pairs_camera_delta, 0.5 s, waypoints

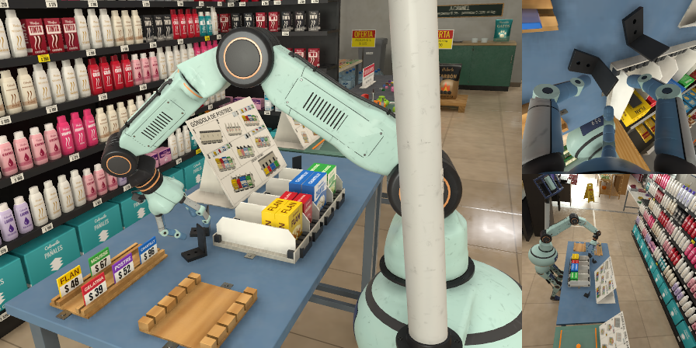R -165 119 1060, 51 64 58, 66 -72 22, 60, tips 0 -38 147, 33 19 147, -33 19 147. Base. Camera 565, -3 -94 -35

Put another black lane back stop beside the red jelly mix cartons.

position x=+1 y=+25 z=+9 rotation rx=+0.0 ry=-0.4 rz=-0.1 grip=-25 thumb thumb_x=+0 thumb_y=+11 thumb_z=+0 index index_x=-10 index_y=-5 index_z=+0 middle middle_x=+10 middle_y=-5 middle_z=+0 | base forward=+0 left=+0 turn_left=+0.0
